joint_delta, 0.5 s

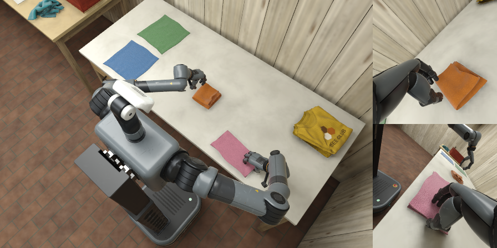R joints 36 80 -74 93 140 -43 -103, 416 -327 823, 3 10 -99, 11 99 11, 43, tips 17 17 124, 26 76 124, 6 77 124, -15 77 121. L joints 20 43 -42 103 21 -59 42, 587 179 902, 0 1 -100, -99 17 1, 32, tips 17 -22 124, 26 -70 125, 6 -71 124, -15 -71 121. Torso joints 763. Base. Camera -95 -410 2230, 30 32 -90, 66 -75 -4

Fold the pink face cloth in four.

R502490494493488505508500t500500500i500500500m500501500r500501500 L501499500498500500500501t500500500i500500500m500499501r500500500 B500500500
